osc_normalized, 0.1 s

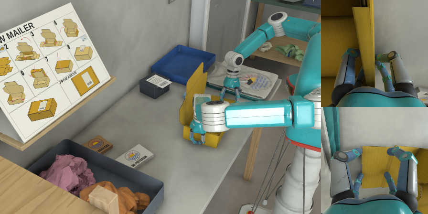R 416 -224 822, -8 18 -98, 61 79 9, 76, tips 0 -45 123, 44 0 123, 0 45 123, -51 0 124. L 455 134 809, -1 0 -100, -70 72 1, 11, tips 0 6 118, 18 0 118, 0 -18 117, -5 0 119. Base. Camera 115 1286 1868, 33 -73 -59, -91 -42 1

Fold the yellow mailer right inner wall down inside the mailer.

[0.002, -0.003, 0.030, 0.060, 0.018, 0.004, -0.21, 0.000, 0.000, 0.000, 0.000, 0.000, 0.000, 0.000, 0.000, 0.000, 0.011, 0.000, -0.004, 0.000, 0.000, 0.000, -0.002, -0.010, -0.003, 1.00, 0.000, 0.000, 0.000, 0.000, 0.000, 0.000, 0.000, 0.000, 0.000, 0.000, 0.000, 0.000, 0.000, 0.000, 0.000]
